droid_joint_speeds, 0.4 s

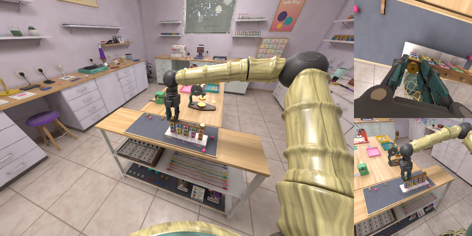R joints 121 37 64 105 -67 -79 -86, 717 -115 159, 0 0 -100, -56 -83 0, 33. Torso joints 494. Base. Head -12 36. Camera 136 -19 578, 79 -17 -59, -21 -98 0

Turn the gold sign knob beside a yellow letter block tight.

[-0.04, 0.02, 0.06, 0.00, -0.04, -0.04, -0.35, 0.71, 0.002, 0.000, 0.000, 0.000, 0.00, 0.00]
